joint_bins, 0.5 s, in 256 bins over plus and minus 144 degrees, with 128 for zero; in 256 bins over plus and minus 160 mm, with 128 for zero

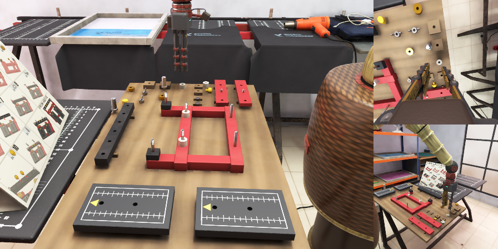R joints 27 30 27 79 1 44 -28, 604 -288 112, 0 1 -100, 0 -100 -1, 35. Torso joints 258. Camera 370 729 461, 18 -85 -50, -98 -21 -1

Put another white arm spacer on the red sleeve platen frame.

129 131 129 126 128 126 127 67 128
